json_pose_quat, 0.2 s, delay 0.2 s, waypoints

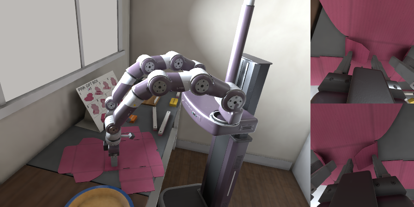R 549 -58 833, -1 16 -99, -2 -99 -16, 60. L 549 77 832, -1 -16 -99, -2 -99 16, 59. Base. Camera 570 876 1529, -23 -87 -44, -97 23 7
{"right": {"position": [0.549, -0.058, 0.833], "rotation": [0.081, -0.997, 0.008, 0.003], "gripper": 0.060}, "left": {"position": [0.549, 0.077, 0.832], "rotation": [0.080, 0.997, -0.009, -0.005], "gripper": 0.059}, "base": [0.000, 0.000, 0.000]}

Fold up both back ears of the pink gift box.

{"right": {"position": [0.549, -0.058, 0.821], "rotation": [0.087, -0.996, -0.001, 0.004]}, "left": {"position": [0.546, 0.076, 0.820], "rotation": [0.088, 0.996, -0.002, -0.003]}}
